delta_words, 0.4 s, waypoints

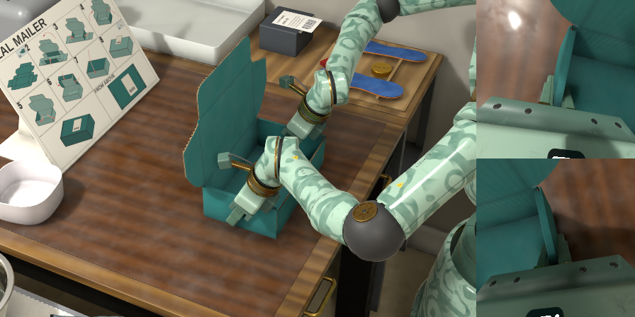R 92 1077 1376, -43 88 21, 45 1 89, 9. L -16 1078 1145, -42 89 19, 43 1 90, 9. Base. Camera 1101, -1 63 78, 100 1 0

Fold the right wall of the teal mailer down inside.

R left 2 down 17 away 3 tipaway 1 cw 1 tipleft 1 open 15 L left 1 down 7 away 1 tipaway 1 tipleft 1 close 2
